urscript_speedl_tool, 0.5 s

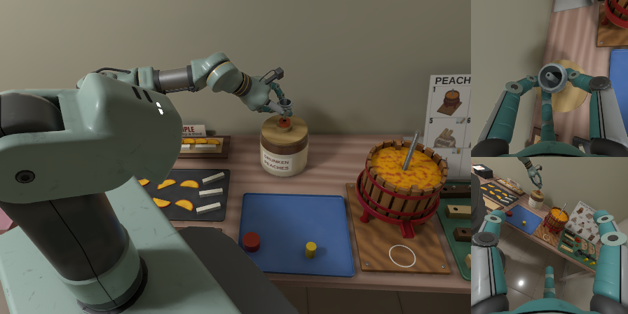R 302 392 103, -12 33 94, 99 11 9, 142, tips 0 -82 147, 71 41 147, -71 41 147. L 85 609 822, 67 69 28, 44 -5 -90, 28, tips 0 34 148, 11 -12 148, -10 -12 148. Base. Camera 1606, -5 70 72, 100 7 0

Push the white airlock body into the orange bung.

speedl(in_tool([0.000, 0.000, 0.000, 0.00, 0.00, 0.00]), a=5) # right
rq_move(0) # right
set_thumb([0.000, 0.000, 0.000]) # right
set_index([0.000, 0.000, 0.000]) # right
set_middle([0.000, 0.000, 0.000]) # right
speedl(in_tool([0.001, -0.006, 0.003, 0.00, 0.03, 0.00]), a=5) # left
rq_move(231) # left
set_thumb([0.000, 0.000, 0.000]) # left
set_index([0.000, 0.000, 0.000]) # left
set_middle([0.000, 0.000, 0.000]) # left
set_base([0.000, 0.000, 0.000])
